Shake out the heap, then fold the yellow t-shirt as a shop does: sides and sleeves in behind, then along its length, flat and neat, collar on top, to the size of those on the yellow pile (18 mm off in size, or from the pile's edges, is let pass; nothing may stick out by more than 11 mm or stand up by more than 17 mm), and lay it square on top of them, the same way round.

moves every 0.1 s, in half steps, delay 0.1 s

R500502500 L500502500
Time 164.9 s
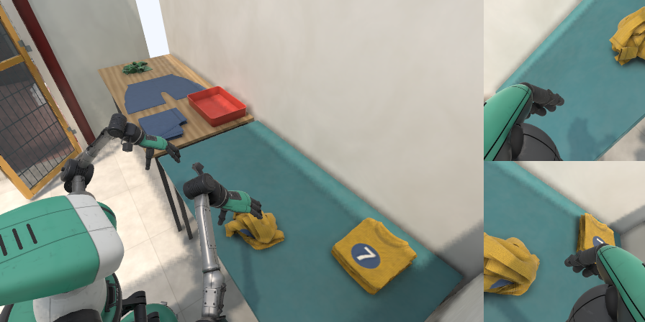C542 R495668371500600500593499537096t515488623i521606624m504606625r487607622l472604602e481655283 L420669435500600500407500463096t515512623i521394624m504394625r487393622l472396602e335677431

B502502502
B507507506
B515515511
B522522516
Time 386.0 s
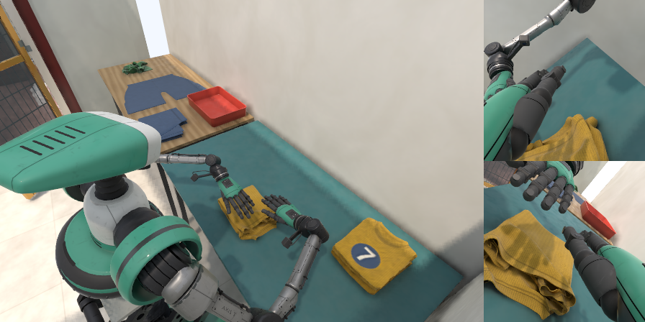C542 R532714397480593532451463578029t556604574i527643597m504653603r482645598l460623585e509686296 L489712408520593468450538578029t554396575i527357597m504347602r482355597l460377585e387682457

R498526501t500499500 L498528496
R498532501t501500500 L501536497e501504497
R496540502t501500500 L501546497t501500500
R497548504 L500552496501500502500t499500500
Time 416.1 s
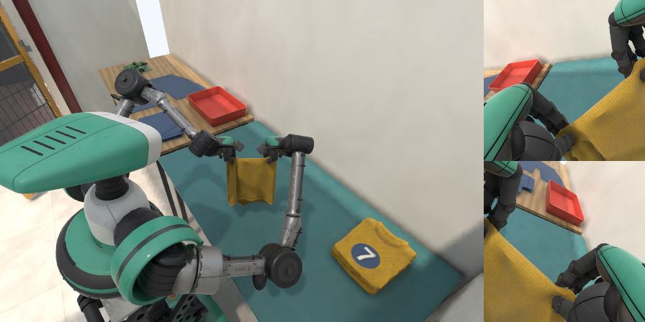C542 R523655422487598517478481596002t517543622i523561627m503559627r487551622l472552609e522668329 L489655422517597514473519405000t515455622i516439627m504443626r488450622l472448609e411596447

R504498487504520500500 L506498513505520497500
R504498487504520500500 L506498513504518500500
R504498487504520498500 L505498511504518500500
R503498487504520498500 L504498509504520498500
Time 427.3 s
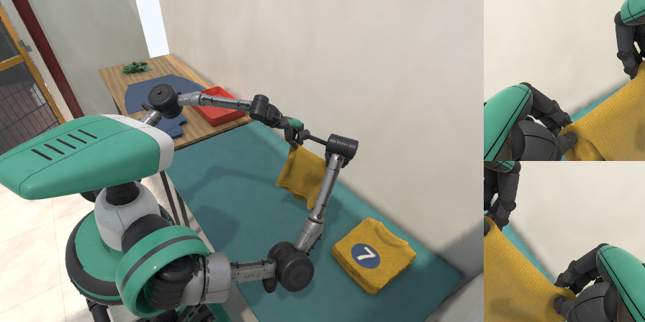C542 R575647401499599517552486584002t515542622i523560627m502560627r487551622l473551609e530663325 L551647426520598494414514451000t518454622i521439627m505445625r488451622l472449609e436610447

B520446438
Lm500509495 B518452444
L489496501500498500500 B515461454
B510474467
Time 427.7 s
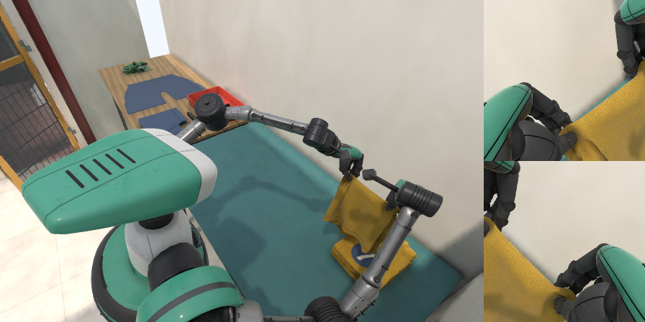C542 R606648354501598518568486572002t514542622i523560627m502560627r487551622l473551609e547663286 L588647383517598492406513468000t519454622i521439627m504446625r488451622l472449609e481610424

B505487484
hold
hold
hold
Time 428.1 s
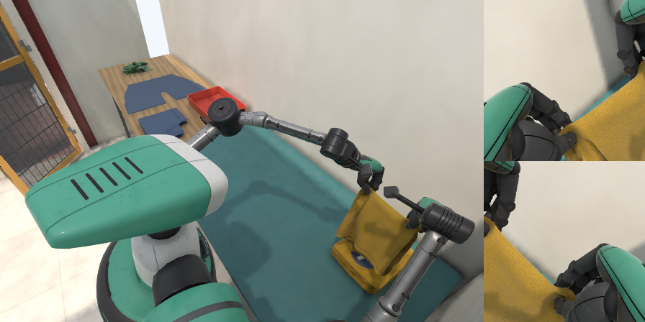C542 R609648348502598518570486570002t514542622i523560627m502560627r487551622l473551609e548663280 L591647377517598491405513471000t518454622i521439627m504446625r488451622l472449609e486610420

hold
hold
hold
hold
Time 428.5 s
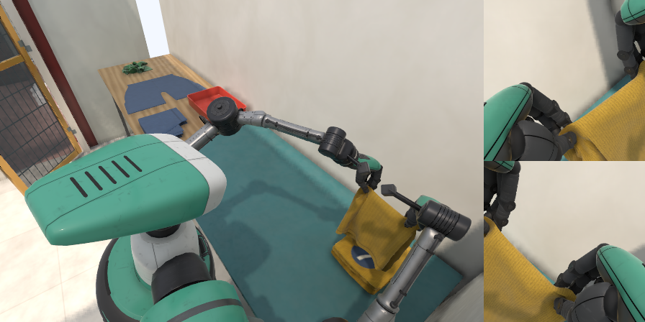C542 R609648348502598517570486570002t514542622i523560627m502560627r487551622l473551609e548663281 L591647377517598491405513471000t518454622i521439627m504446625r488451622l472449609e486610421

hold
hold
hold
hold
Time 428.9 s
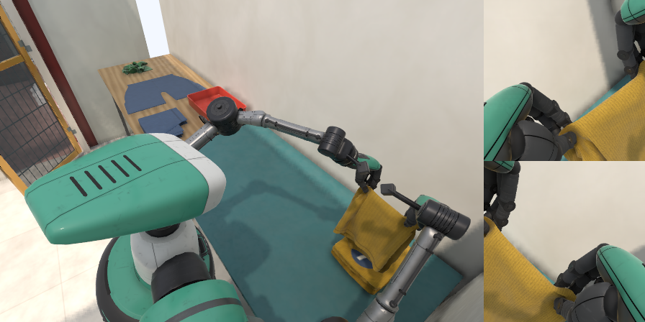C542 R608647349502598517570486571002t514542622i523560627m502560627r487551622l473551609e548663281 L591647378517598491405514471000t518454622i521439627m504446625r488451622l472449609e486610421

hold
hold
hold
hold
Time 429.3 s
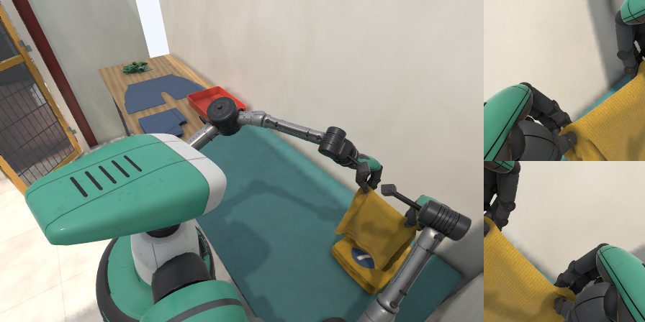C542 R609647348502598517570486570002t514542622i523560627m502560627r487551622l473551609e548663281 L591647377517598491405514471000t518454622i521439627m504446625r488451622l472449609e486610421

hold
hold
hold
hold
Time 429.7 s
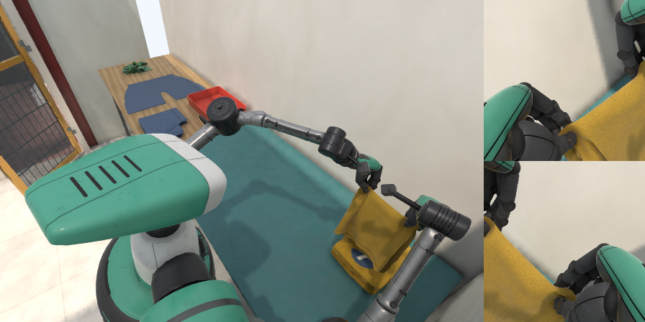C542 R609648348502598517570486570002t514542622i523560627m502560627r487551622l473551609e548663281 L591647377517598491405514471000t518454622i521439627m504446625r488451622l472449609e486610421

hold
hold
hold
hold
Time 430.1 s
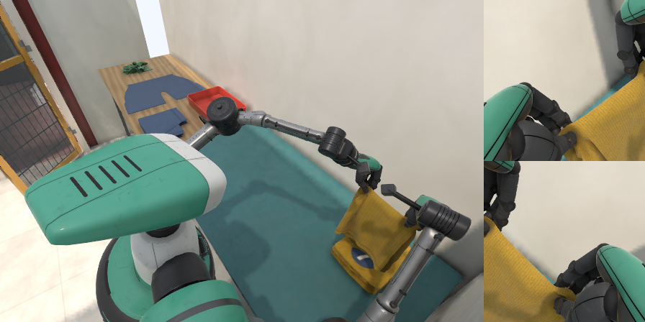C542 R609647348502598517570486570002t514542622i523560627m502560627r487551622l473551609e548663281 L591647377517598491405514471000t518454622i521439627m504446625r488451622l472449609e486610421

hold
hold
hold
hold
hold
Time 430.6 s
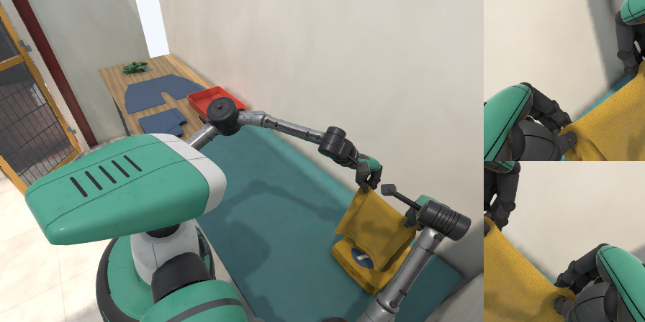C542 R609647348502598517570486570002t514542622i523560627m502560627r487551622l473551609e548663281 L591647377517598491405514471000t518454622i521439627m504446625r488451622l472449609e486610421

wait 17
L500502500
R505502502501500497500 L505502502502500499500
R511502504503500496500 L509502504503500496500
R517502507504500494500 L517502507504500494500
R523502511505500493500 L523502511504500494500
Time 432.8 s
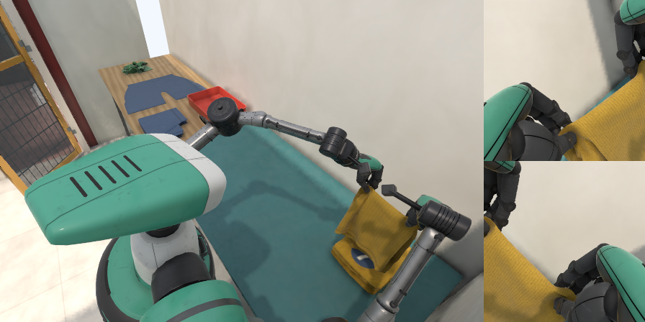C542 R610648349503598518569485570002t514542622i523560627m502560627r487551622l473551609e548663281 L592647378518598492406515471000t518454622i521439627m504446625r488451622l472449609e487610420

R530502512504500491500 L529504513504498491500
R536502513505500488500 L532504515508498489500
R537502515507500487500 L535504516510500488500
R537502515508500489500 L538502517507500487500
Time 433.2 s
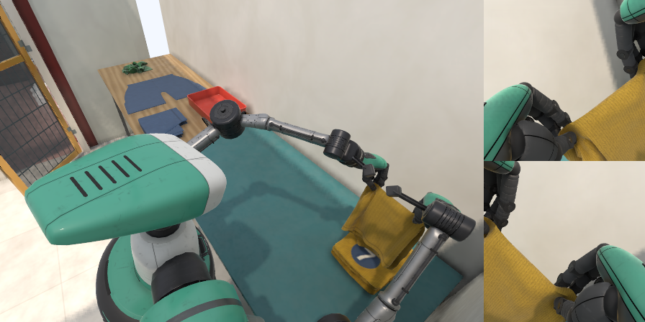C542 R616648352510597522568478570002t514543622i523560627m502560628r487551622l473551609e548662283 L598647380524597496407522471000t518454622i521439627m504446625r488451622l472449609e489612418

R537502515508500489500 L537504515507500487500
R537502515509500487500 L535504516507498487500e511506486
R537502515509500487500 L535504516507498487500e512504483
R537502515507500487500 L535502516507500487500e513508485
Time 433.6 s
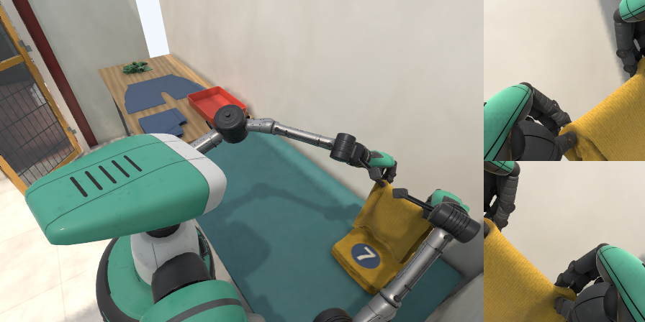C542 R625648355517595527565468569002t514543622i523560627m502560628r487551622l473551609e548662285 L607648384533595501409532472000t519454622i521439627m504446625r488451622l472449609e492614415

R537502515507500487500 L535504516507500487500e513510485
R536504518507500487500 L534506519507498487500
R536506518509500487500 L535506521509498487500
R537504520510500484500 L535504521511500486500
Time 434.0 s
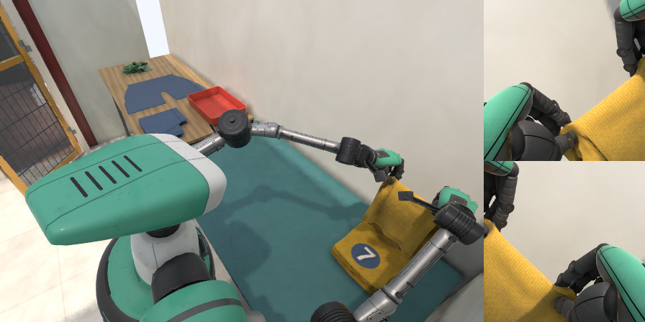C542 R633648359525591532562459567002t514543622i523560627m502560628r487551622l473551609e548660288 L615648388541591506413541474000t519454622i521439627m504445625r488451622l472449609e494616412

R537506520510500484500 L536508522511500486500
R536506522510500484500 L537508524508500485500
R535508525510500484500 L535508525508500485500
R534510523508502485500 L533510526510500484500
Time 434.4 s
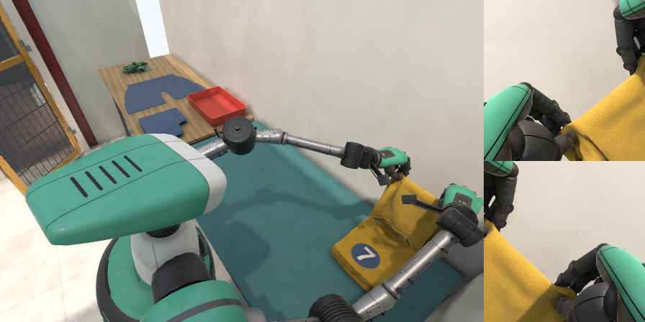C542 R642648364535585539556448564002t514543622i523560627m502560628r487551622l473551609e548660292 L624649393550586512417551477000t519454622i521439627m504445625r488451622l472449609e498621408

R531512522509502487500 L532514524510498484500
R530512521511500486500 L529514523511498486500
R527516518511500486500m502484492 L526516521509500487500
R523518515509500487500 L522518518507500487500
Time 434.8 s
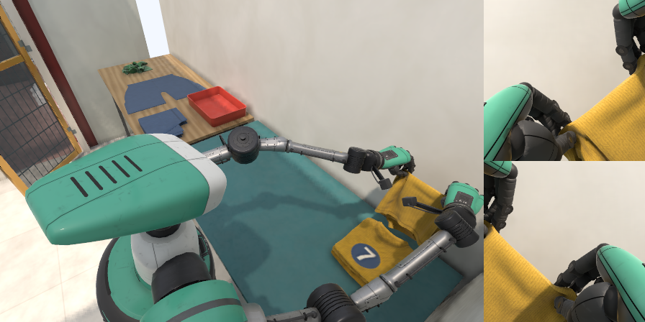C542 R650651370544577545550437559002t514544622i523560627m502560628r487551622l473551609e548657298 L632651398560578519424563482000t519453622i521439627m504445625r488451622l472449609e501629403

R518522513505500488500 L518524513506500490500
R513524509503502492500 L513528509505500493500e507538487
R509524504503502496500 L508524507504500494500e505532493
R505518502503500496500 L505518506e504522494
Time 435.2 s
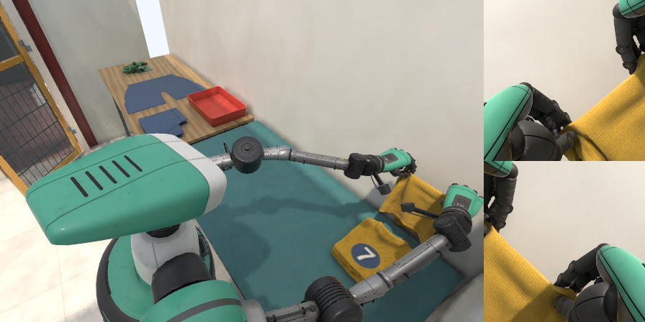C542 R654654373550573547545432557002t514544622i523560627m502560628r487551622l473551609e547657300 L636654401565573521428568484000t519453622i521438627m504445625r488451622l472449609e503634400

R503508501 L501508502
L498506501
hold
hold
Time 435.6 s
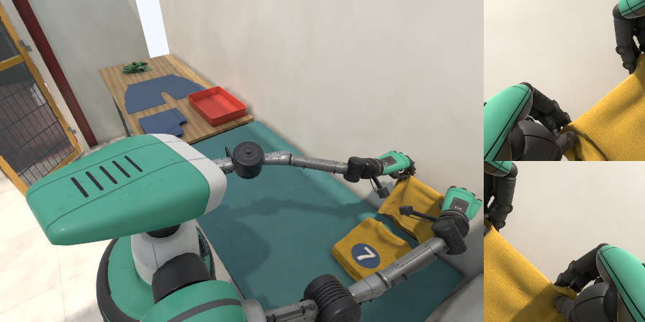C542 R655657373551571548544430556002t514544622i523560627m502560628r487551622l473551609e547657301 L637657401566572522429569485000t519453622i521438627m504445625r488451622l472449609e503637400

Li498528488
hold
hold
hold
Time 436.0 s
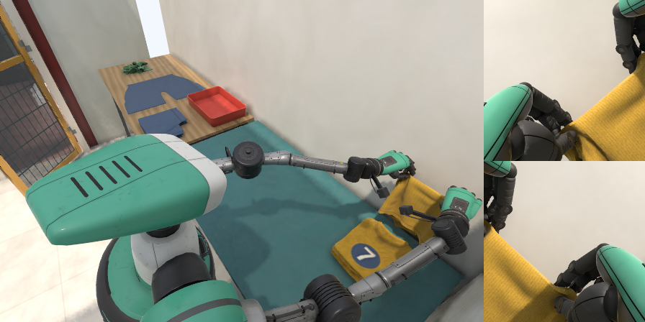C542 R655657373551571548544430556002t514544622i523560627m502560628r487551622l473551609e547657301 L637657401566572522429569485000t520453622i523439627m504446625r488451622l472449609e503637400

hold
hold
hold
hold
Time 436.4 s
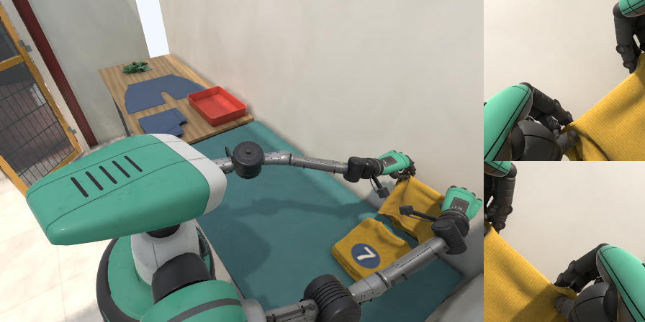C542 R655657373551571548544430556002t514544622i523560627m502560628r487551622l473551609e547657301 L637657402566572522429569485000t520453622i524439627m504447624r488451622l472449609e503637400

hold
hold
hold
hold
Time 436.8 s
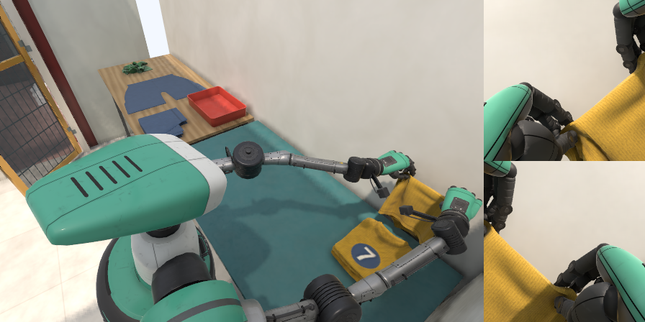C542 R655657373551571548544430556002t514544622i523560627m502560628r487551622l473551609e547657301 L637657401566572522429569485000t520453622i524439627m504447624r488451622l472449609e503637400

hold
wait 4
R499506498 L500506500
R499512498 L500512500
R499518498 L500518500
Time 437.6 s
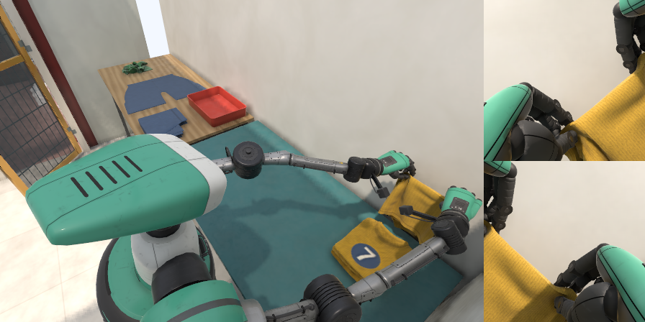C542 R655657373551571548544430556002t514544622i523560627m502560628r487551622l473551609e547657301 L637657402566572522429569485000t520453622i524439627m504447624r488451622l472449609e503638399

R500522500 L497522499502498499500
R499528498 L497526499e499520503
R496530497 L497530499e499524503
R490528494502500499500 L492530497e495520516
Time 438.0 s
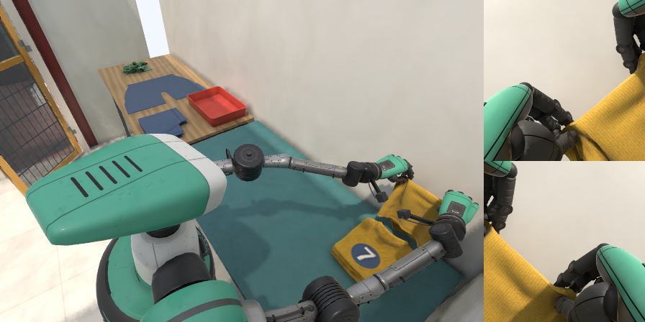C542 R655662373551572548544430556002t514544622i523560627m502560628r487551622l473551609e546659301 L637661401566572523430570485000t520453622i524439627m504447624r488451622l472449609e503640400

R484524490 L485524492
R480522487 L479520488
R475520486 L474520484
R474522484 L474520484
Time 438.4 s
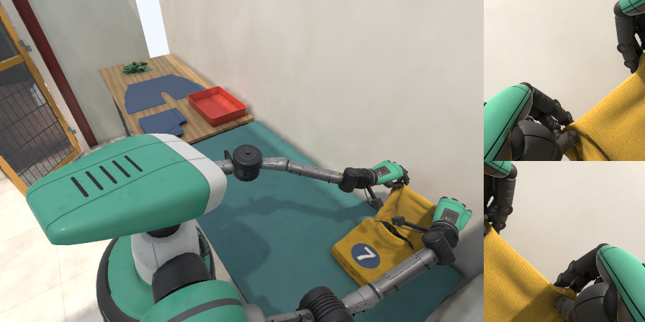C542 R652667371551571549544430556002t514544622i523560627m502560628r487551622l473551609e544667298 L634667400566572523430570485000t520453622i524439627m504447624r488451622l472449609e502644405

R477520485 L477520485
R478520487 L479522486
R479520486 L479522486
R479520484 L477520485
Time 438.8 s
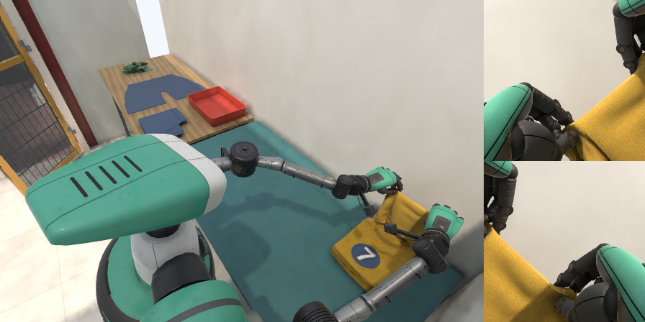C542 R647671368551571549544430556002t514544622i523560627m502560628r487551622l473551609e541676293 L629671397566571523430570485000t520453622i524439627m504447624r488451622l472449609e500645411

R477520485 L477520485
R478522487 L478520487e492500515
R478520487 L478522487e493500513
R478520487 L479520486e493504513
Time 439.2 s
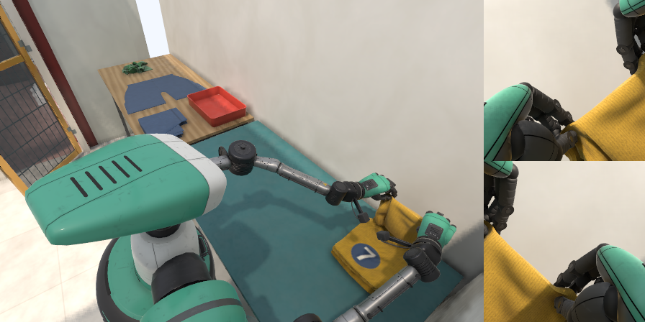C542 R642676365551571548544430556002t514544622i523560627m502560628r487551622l473551609e537684287 L624676393566571523430570485000t520453622i524439627m504447624r488451622l472449609e497647415

R477522485 L478522487e493506513
R479524484 L477522485
R479520486 L479520486
R478522487 L478522487
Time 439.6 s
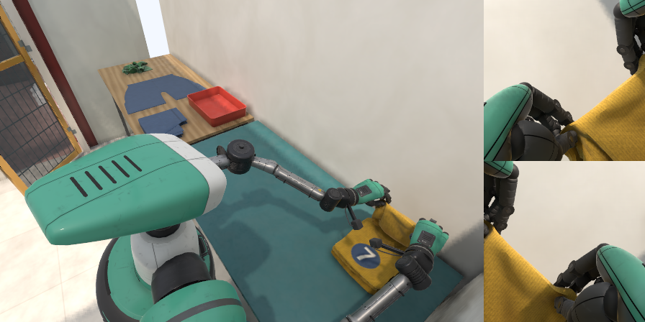C542 R637680361551571549544430556002t514544622i523560627m502561628r487551622l473551609e533689283 L619680390566571523430570485000t520453622i524439627m504447624r488451622l472449609e496649417

R478520487 L478522487
R478520487 L479520486
R479522486 L479522484
R479522486 L478522487
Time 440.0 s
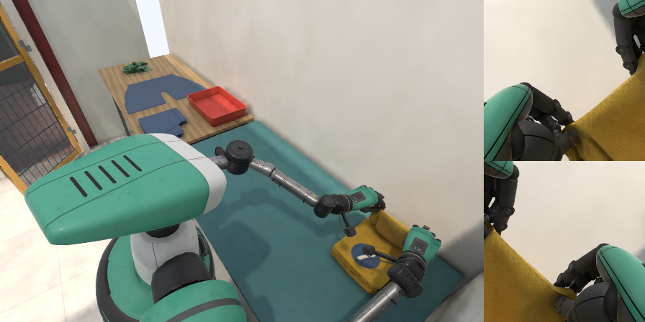C542 R632684359551571549544430556002t514544622i523560627m502561628r487551622l473551609e529694279 L614684387566571523430570485000t520453622i524439627m504447624r488451622l472449609e494651419

R479520486 L478522487e496502506
R480518487 L480518487
R484516490 L486514489
R487512493 L489512492
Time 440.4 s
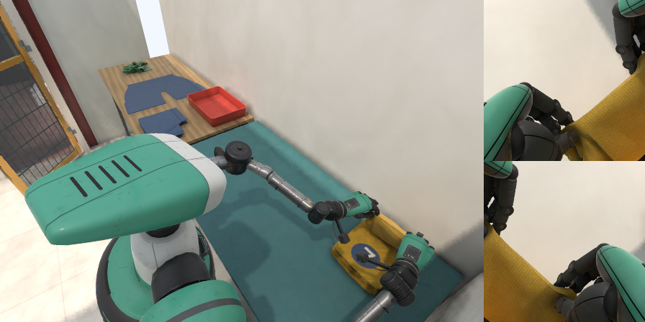C542 R629688356551571549544430556002t514544622i523560627m502561628r487551622l473551609e526696277 L610688384566571523430570485000t520453622i524439627m504447624r488451622l472449609e494652420

R491510496 L491510496
hold
hold
L500502500
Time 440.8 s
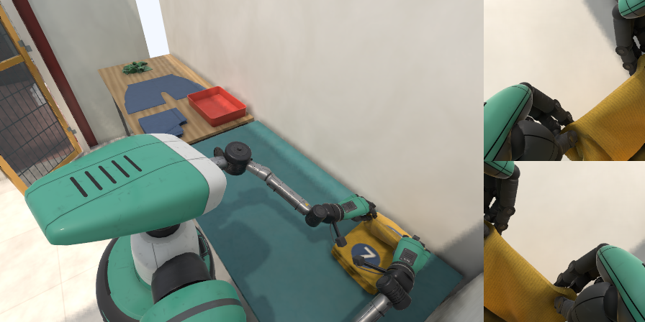C542 R627690355551571549544430556002t514544622i523560627m502561628r487551622l473551609e524698275 L609690383566572523430570485000t520453622i524439627m504447624r488451622l472449609e493653421

hold
hold
hold
hold
L500502500
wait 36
R496504497 L497504499
R494508496 L494508496
R490510494 L488512495
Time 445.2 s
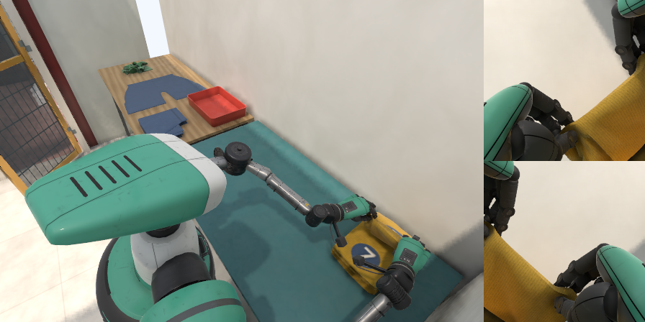C542 R626690355551571549544430556002t514544622i523560627m502560628r487551622l473551609e524698275 L609690383566572523430570485000t520453622i524439627m504447624r488451622l472449609e493653420

R487512493 L486512494
R484516490 L485516492
R483518488502500499500 L481520489501500497500
R482522487 L479520490
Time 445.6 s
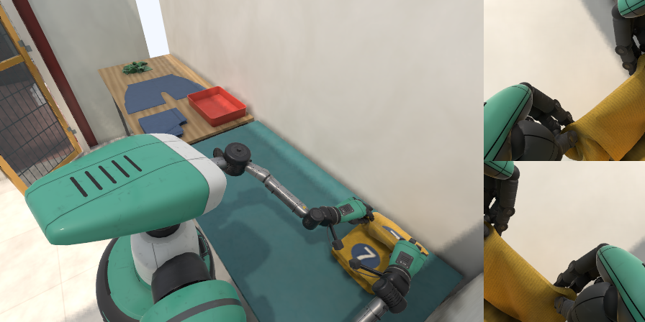C542 R624692353551571549544430556002t514544622i523560627m502560628r487551622l473551609e521699273 L606692382566572523430570485000t520453622i524439627m504447624r488451622l472449609e493655421

R481520489 L480520487e497502504
R479520490 L481518489
R480520487 L480518487
R480520487 L480520487
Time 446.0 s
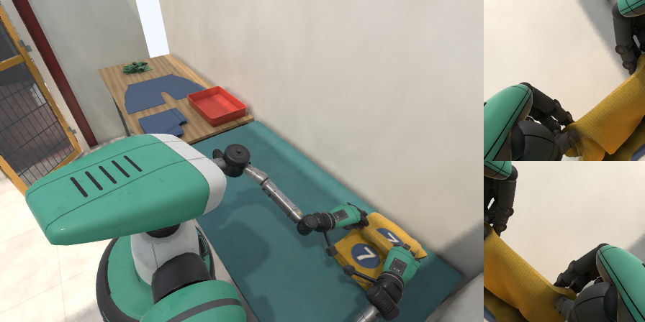C542 R620696351551571549544430556002t514544622i523560627m502560628r487551622l473551609e517702270 L602696380567571523431571485000t520453622i524439627m504447624r488451622l472449609e492656422

R480520487502500499500 L480522487
R480520487 L479520488
R480520487501500497500 L481518489501500497500
R480520487 L480520487
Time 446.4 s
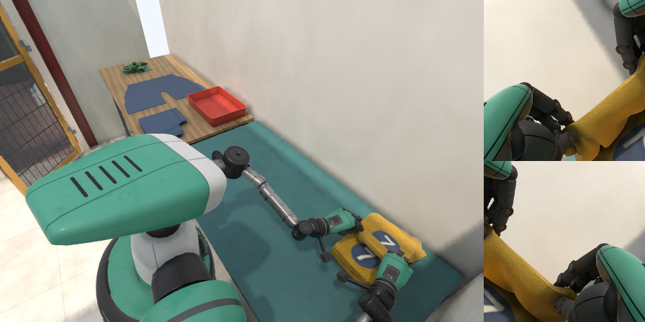C542 R615701348552570549544429555002t514544622i523560627m502560628r487551622l473551609e511704265 L597701377567570523431571485000t520453622i524439627m504447624r488451622l472449609e491660422

R480520487 L480522487
R482518487 L480520487502500499500e499504498
R480520487502500499500 L480518487e499502498
R480520487 L479518486e499506498
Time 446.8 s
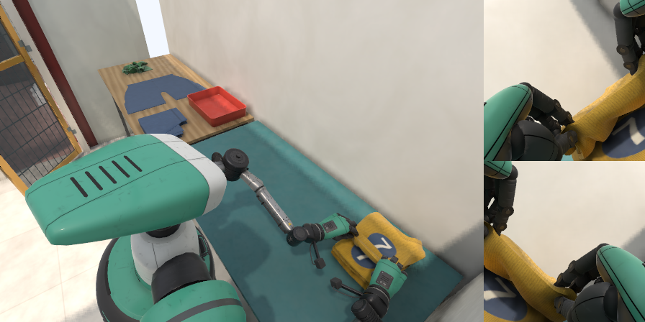C542 R612704346552570550543428555002t514544622i523560627m502560628r487551622l473551609e508705262 L594704375568569523432572485000t520453622i524439627m504447624r488451622l472449609e490661421

R480518487 L480520487
R483516488 L483518488
R487512491 L486514489
R490510494 L489510492
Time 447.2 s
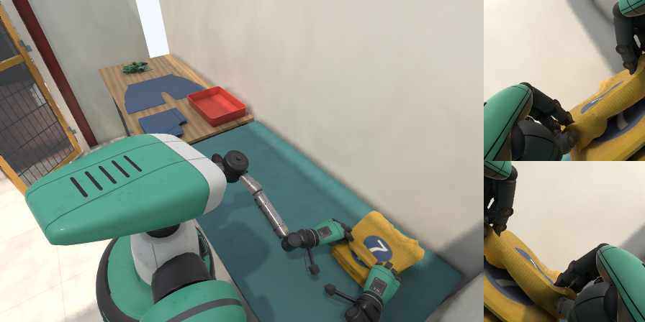C542 R608708343552569550543428554002t514544622i523560627m502560628r487551622l473551609e504706259 L590708372568569524432572486000t520453622i524439627m504447624r488451622l472449609e490663421

R491508496 L491508496
R495506498
hold
L500502500
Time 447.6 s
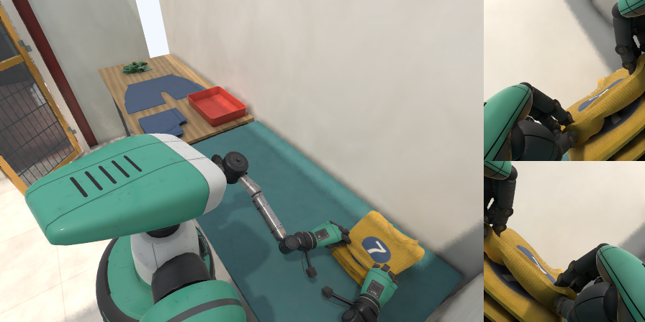C542 R606709342552569550543428554002t514544622i523560627m502560628r487551622l473551609e503706257 L588709371568569524432572486000t520453622i524439627m504447624r488451622l472449609e490665421

hold
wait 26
R498502496501500497500 L497504499502500499500
R496504496502500495500 L496504497503500496500
R494504496504498494500 L494504496503500496500
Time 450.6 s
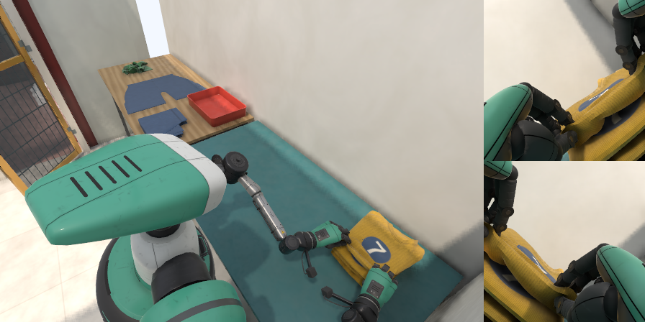C542 R606709342553568550542427554002t514544622i523560627m502560628r487551622l473551609e502705256 L588709371569568524433573486000t520453622i524439627m504447624r488451622l472449609e490665421

R493504495504498494500 L493506495504500496500
R493504495504500494500e495494485 L492506493504502494500
R493506495504500494500e495494485 L493506495504502494500
R494506496504500494500 L492504497504500496500
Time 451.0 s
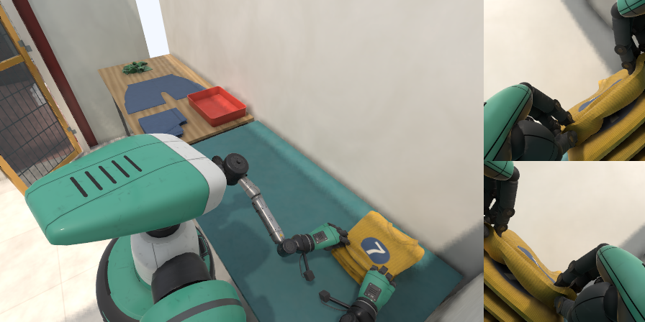C542 R605709341556565552539424553002t514544622i523560627m502560628r487551622l473551609e502704253 L587710370571565525435575488000t520453622i524439627m504447624r488451622l472449609e490666420

R496506496
R498502496501500497500 L498504496501500497500
hold
R500502500 L498502501
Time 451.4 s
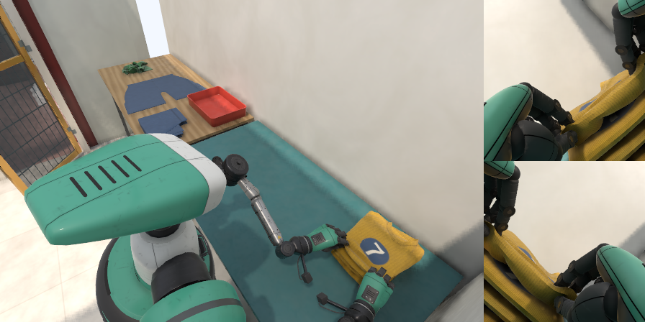C542 R604710341558562553536422552002t515544622i523560627m502560628r487551622l473551609e502703250 L586710369573563527437577490000t520453622i524439627m504447624r488451622l472449609e490667419

hold
hold
hold
R502500499t504526487i497477490m502485493r500499499l499501500 L500502500t499476487i496525490m501506497r500499500l500499500
R502498499t502511495i497487495m502493495r500505500l499505500 L501500502t497492495i496514494m500499499r499493500l499494500
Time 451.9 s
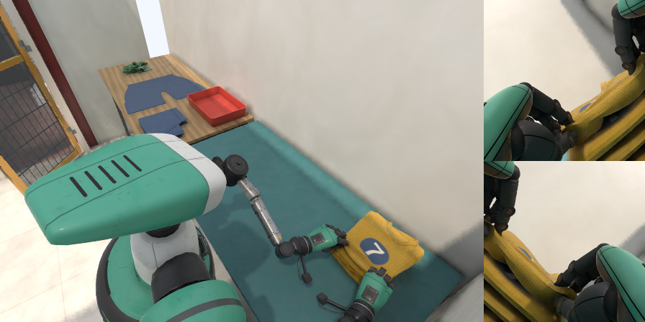C542 R604710341558562553536422552002t515544622i523560627m502561628r487551622l473551609e502703250 L586710369573563526438577490000t520453622i524439627m504447624r488451622l472449609e489667420

R503496501t500493501i496499498m502501497r500510500l498512500 L501496502t496510501i500502497m500492500r500490500l500489500
R503496501t500486502i494505499m501503497r500514500l500515500 L502494504t496517503i503496499m500491501r500486501l500487500
R500496500t501485502i497505498m500504498r500509499l502507500 L501496502t495518503i502496499m500490502r500492499l501492500
R497498499t500488501i498506499l501505500 L499496498m500494501r500494499l501495500
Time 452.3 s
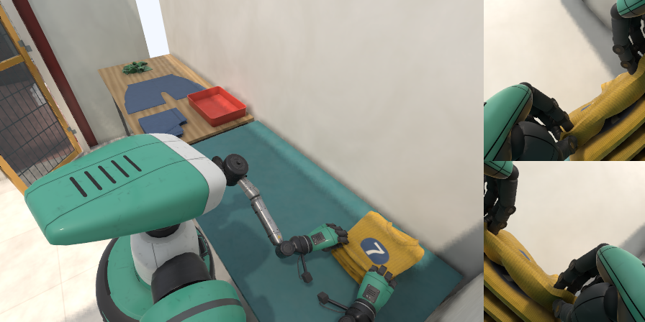C542 R604708341558562553536422551013t515534624i522561625m504563625r487563622l472564609e502703251 L586709370573563527437577490012t516465624i520437626m504439625r487438622l472436609e489666420

R494502496t500497500i499502500m500501500 L496498496t499503500i501499500m500498500
R490502494t500501500i501500501 L492500493t500499500
R488502490 L487502491i500501500e503494501
R486504489 L484504490
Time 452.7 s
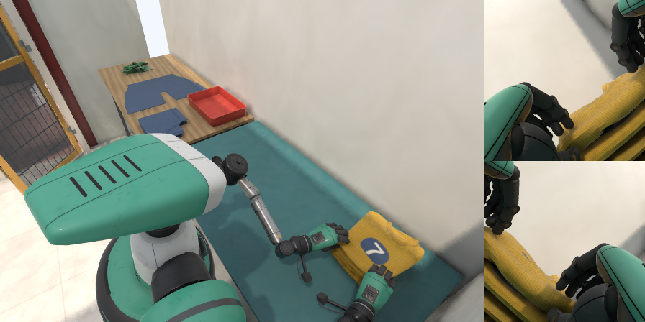C542 R603708340558562553536422552022t515528624i520565625m504565625r487565621l472567609e501703250 L585708369573563527437577490022t514472624i522435626m504435625r487435621l473434609e489666420

R483504488 L483504488
R481504489 L482504487
R479504488 L479502486
R477502485 L477502485
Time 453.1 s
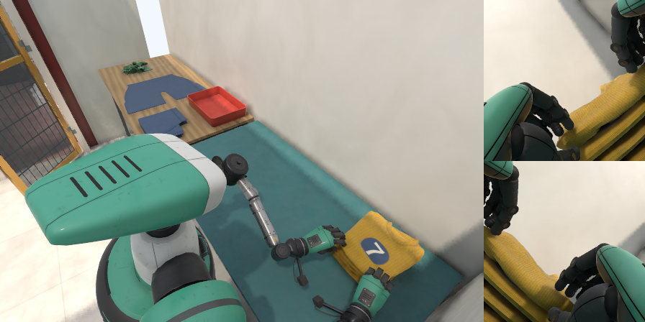C542 R599708338558562553536422551021t515529624i521564626m504565625r487565621l472567609e497702246 L581709366573563526438577490020t515471625i521436625m504435625r487435621l473434609e489667420

R477500485 L477500485
R477498485 L477498485
R479496484 L477496485e502494499
R479494486 L479494486
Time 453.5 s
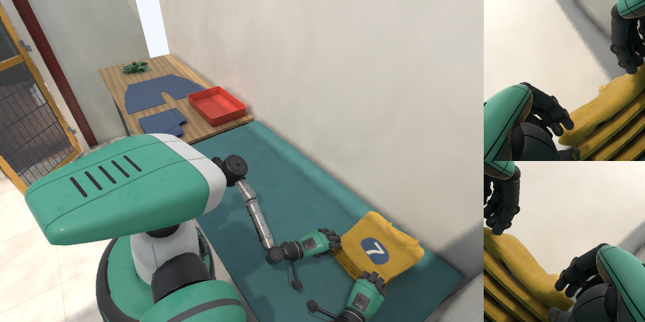C542 R594708335558562553536422551021t515529624i521564626m504565625r487565621l472567609e493702243 L576708363573563526437577490020t515471625i521436625m504435625r487435621l473434609e489668420

R487498491 L488496490
hold
hold
hold
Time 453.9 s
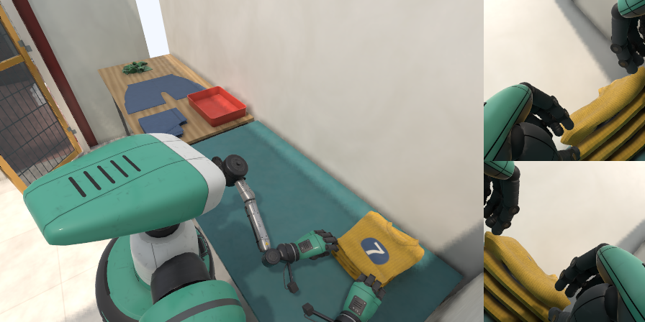C542 R591707333558562553536422551021t515529624i521564626m504565625r487565621l472567609e491701241 L573707361573563527438577490020t515471625i521436625m504435625r487435621l473434609e489667420

hold
L498494501498502501500
L497486504495506503500
L496478506492508506500
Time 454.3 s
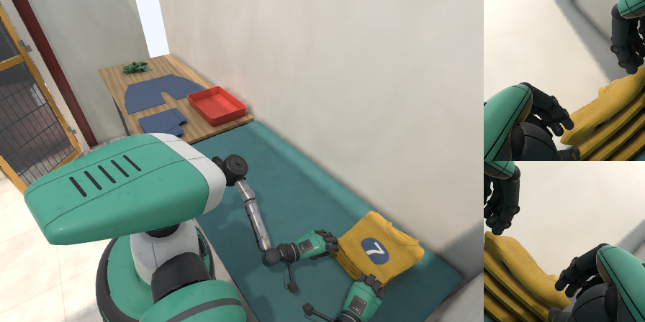C542 R592707333558562553536422551021t515529624i521564626m504565625r487565621l472567609e491701241 L573707361573563526437577490020t515471625i521436625m504435625r487435621l473434609e489667420

L495470507488510508500
L496462511485514510500
L496456513483518511500e473458549
L495454516483518511500e470454548
